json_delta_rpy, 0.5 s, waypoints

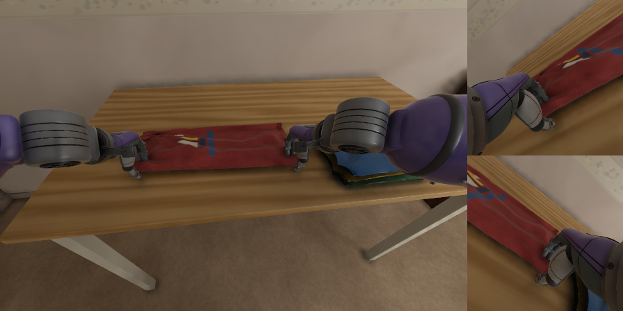R 526 -203 26, 7 0 -100, 100 1 7, 42, tips 15 18 124, 21 75 126, 4 76 126, -12 76 122. L 543 199 26, 7 0 -100, -100 0 -7, 42, tips 15 -18 124, 21 -75 125, 4 -75 125, -12 -77 122. Base. Head -6 45. Camera 207 -9 376, 70 -7 -71, -11 -99 0

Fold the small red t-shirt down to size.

{"right": {"position": {"x": 0.1, "y": 0.1, "z": -9.8}, "grip": 0.43, "thumb": {"thumb_x": -0.1, "thumb_y": 0.9, "thumb_z": 0.0}, "index": {"index_x": 0.0, "index_y": -1.1, "index_z": 0.0}, "middle": {"middle_x": 0.0, "middle_y": -1.3, "middle_z": -0.1}, "ring": {"ring_x": 0.0, "ring_y": -1.1, "ring_z": 0.0}}, "left": {"position": {"x": -0.8, "y": 0.2, "z": -9.6}, "thumb": {"thumb_x": 0.5, "thumb_y": -0.9, "thumb_z": 0.0}, "index": {"index_x": 0.0, "index_y": 0.8, "index_z": 0.0}, "middle": {"middle_x": 0.0, "middle_y": 0.7, "middle_z": -0.2}, "ring": {"ring_x": 0.0, "ring_y": 1.6, "ring_z": 0.0}}, "base": {"forward": 0.1, "left": 0.0, "turn_left": 0.0}}
